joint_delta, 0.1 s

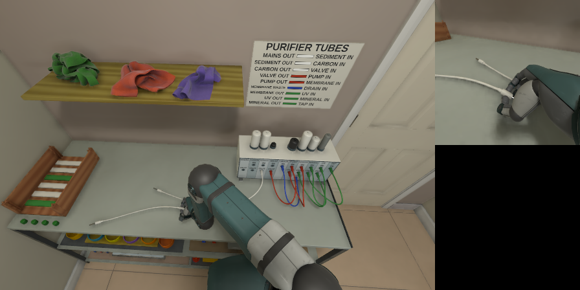R joints -41 88 94 -54 52, 452 383 797, 0 62 -79, 100 3 2, 4, tips 18 32 106, 19 59 108, 6 43 74. Torso joints 844. Base. Head 2 48. Camera 18 175 1794, 67 2 -74, 4 -100 0

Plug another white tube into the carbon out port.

R500503498500500496t500511495i502490493m501500498 B500500500
